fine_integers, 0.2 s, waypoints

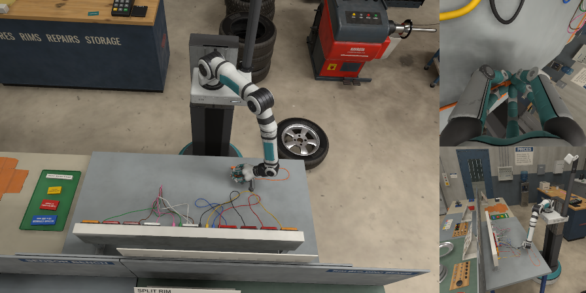R 432 155 881, -13 -76 -64, -67 -41 62, 8, tips 0 -17 144, 8 -5 139, 6 7 140, -6 8 140, -16 1 143. Base. Camera 1224 48 2393, -55 1 -84, -4 100 4
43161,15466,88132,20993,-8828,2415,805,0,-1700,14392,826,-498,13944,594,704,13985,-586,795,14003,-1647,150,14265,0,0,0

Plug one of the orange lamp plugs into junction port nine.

43081,15193,90236,20989,-8830,2412,0,0,-500,13592,-74,2,13244,-106,-196,13184,114,-106,13203,353,-50,13165,-1,5,1
